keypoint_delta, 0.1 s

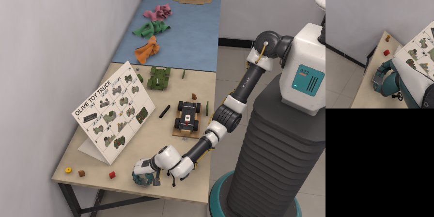R -89 1078 661, 0 100 1, -97 0 26, 22, tips 15 27 124, 24 65 125, 6 64 125, -10 41 66, -22 39 59. Base. Camera 1877, -1 70 72, 100 1 0

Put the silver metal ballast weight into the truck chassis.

R500500500486500504514500496t500504499i499497499m500499500r500500500l500500500 B500500500
